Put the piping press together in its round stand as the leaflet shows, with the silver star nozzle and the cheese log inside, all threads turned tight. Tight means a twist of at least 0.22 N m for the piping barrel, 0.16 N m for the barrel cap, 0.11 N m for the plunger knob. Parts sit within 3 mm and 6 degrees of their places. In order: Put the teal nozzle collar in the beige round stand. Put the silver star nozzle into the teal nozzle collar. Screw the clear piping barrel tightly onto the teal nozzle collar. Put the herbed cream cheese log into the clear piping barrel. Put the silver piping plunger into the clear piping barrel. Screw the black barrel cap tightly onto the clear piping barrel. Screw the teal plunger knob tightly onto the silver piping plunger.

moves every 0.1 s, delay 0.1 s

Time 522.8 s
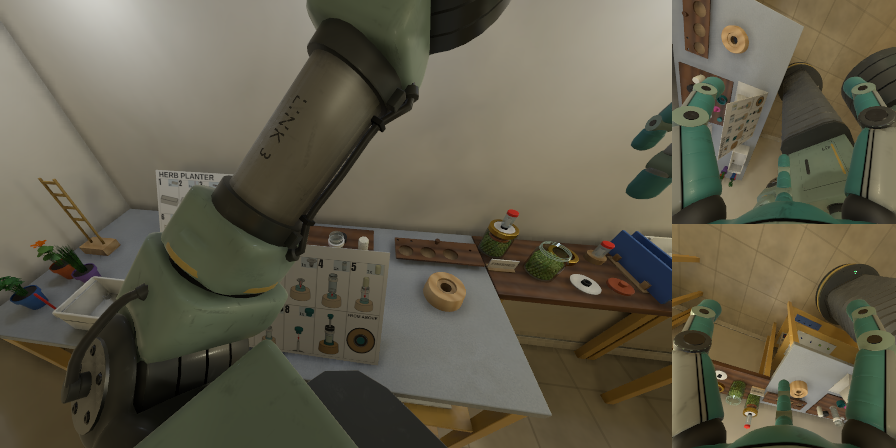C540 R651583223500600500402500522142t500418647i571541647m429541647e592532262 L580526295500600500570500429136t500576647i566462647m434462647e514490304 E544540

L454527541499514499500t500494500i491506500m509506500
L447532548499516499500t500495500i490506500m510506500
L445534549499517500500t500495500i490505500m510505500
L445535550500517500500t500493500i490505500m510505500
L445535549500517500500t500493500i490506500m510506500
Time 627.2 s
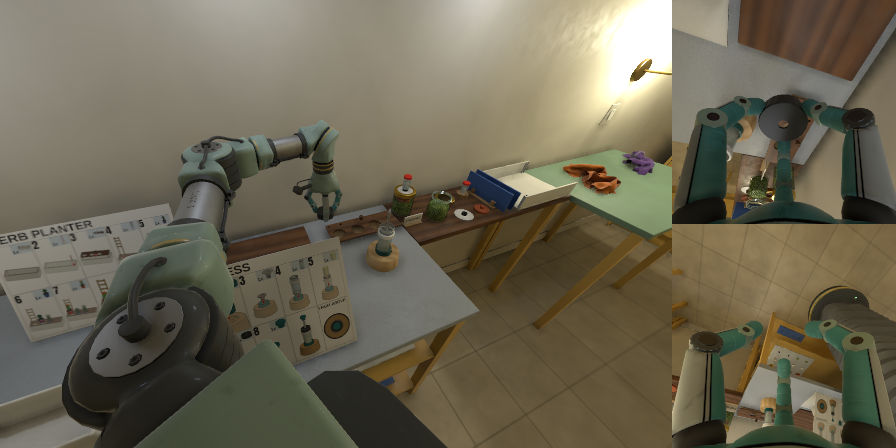C540 R652594257500600500404500472055t500464647i531518647m469518647e586511255 L493616402500600500405500533049t500531646i528484646m470483646e439555355 E544540

L572460486500462500500
L572462486500462499500
L572464486501463499500
L567472487500465500500
L560483488500469500500
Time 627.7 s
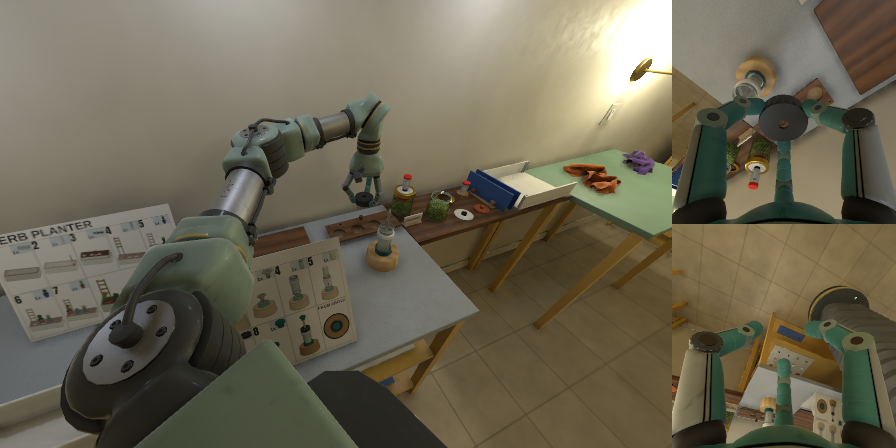C540 R652594257500600500404500472055t500464647i531518647m469518647e585511255 L523600397500600500402500478049t500531646i528484646m470483646e464548358 E544540

L545496490500476500500
L526509493
L510513496501494500500
L502510498t500486495i481509493m519511493
hold
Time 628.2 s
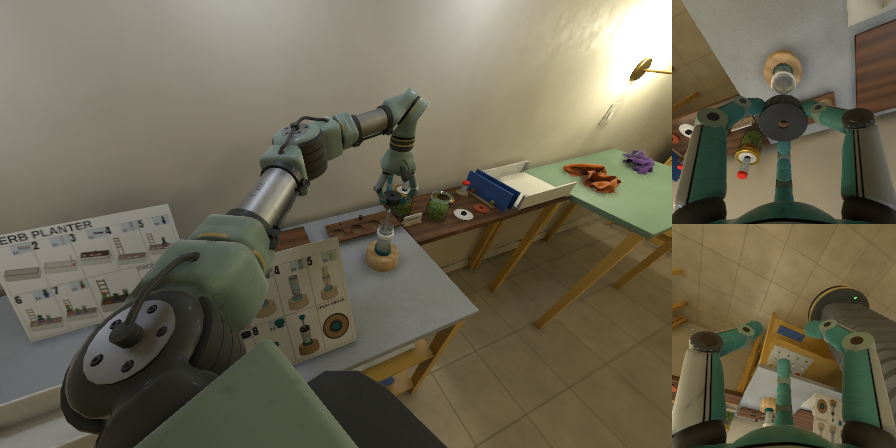C540 R652594257500600500404500472055t500464647i531518647m469518647e584510256 L540599394499600500414499449049t500531646i528484646m470483646e481548356 E544540

hold
hold
hold
hold
hold
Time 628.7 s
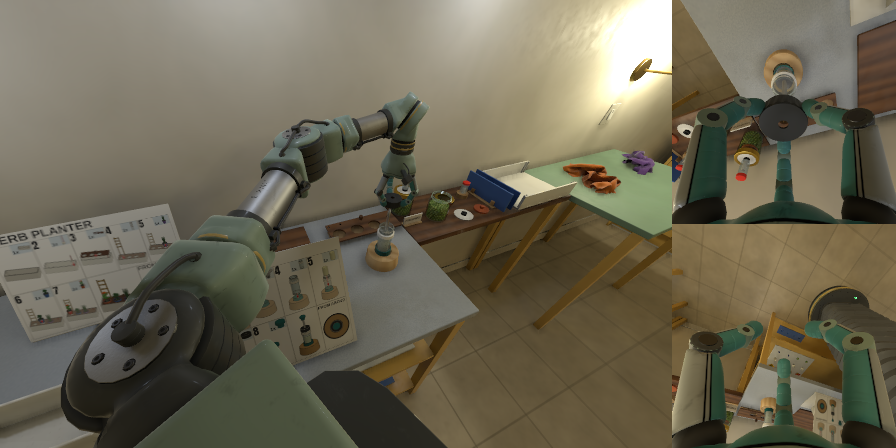C540 R652594257500600500404500472055t500464647i531518647m469518647e585510256 L541600394500600500414500449049t500531646i528484646m470483646e481549356 E544540

hold
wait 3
L498499497
hold
hold
hold
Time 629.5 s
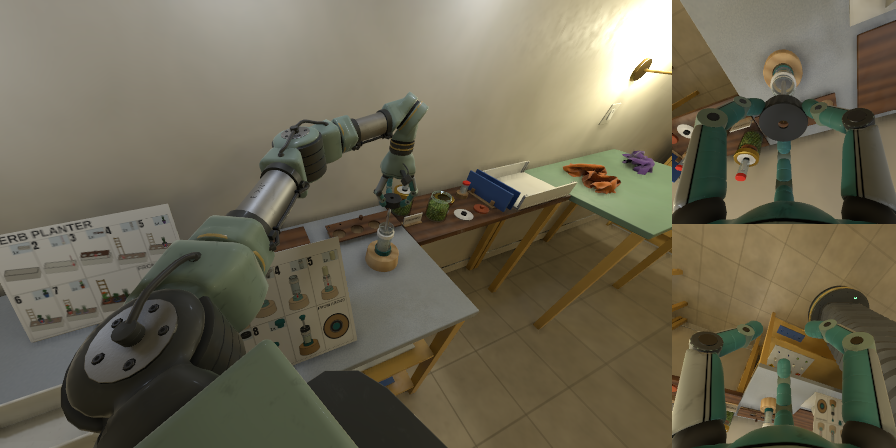C540 R652594257500600500404500472055t500464647i531518647m469518647e585510256 L540601394500600500414500449049t500531646i528484646m470483646e481549356 E544540

L500498498
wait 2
L500499498500493500500
L500500498500485500500
L500503498500475500500
L500505498500471500500
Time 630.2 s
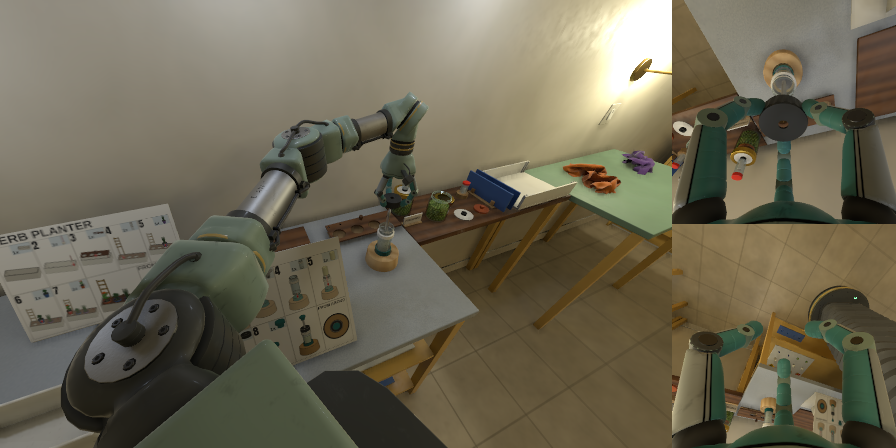C540 R652594257500600500404500472055t500464647i531518647m469518647e585510256 L541601394500600500418500443049t500531646i528484646m470483646e481549356 E544540

L500511498501475500500
L500516498501484500500
L499521498
L499523499
L499523498
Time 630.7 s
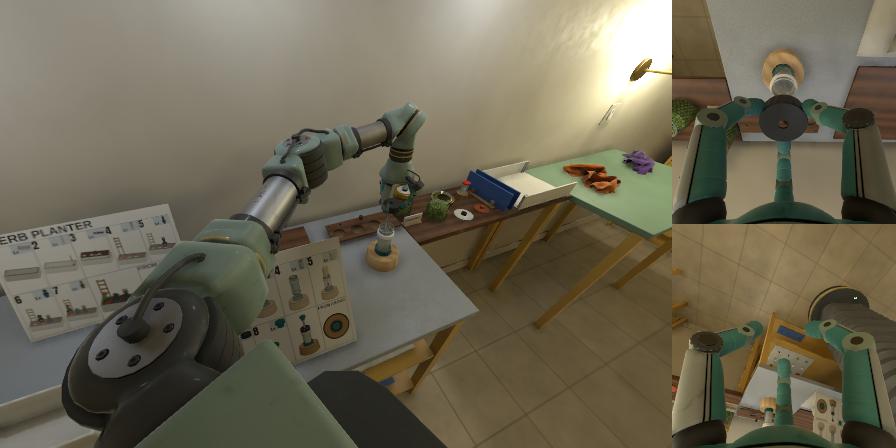C540 R652594257500600500404500472055t500464647i531518647m469518647e585510256 L541606394499600501439500421049t500531646i528484646m470483646e481554356 E544540

L500524498500500500500
L500524498
L500524498
L499524498
L499523498
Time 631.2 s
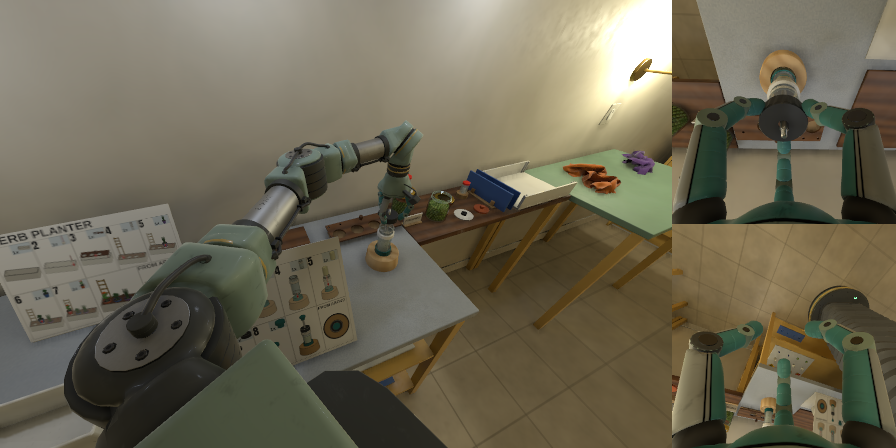C540 R652594257500600500404500472055t500464647i531518647m469518647e585510256 L541617394499600500439500421049t500531646i528484646m470483646e481560356 E544540

L499521497
L500518498
L500511498
L500505498
hold
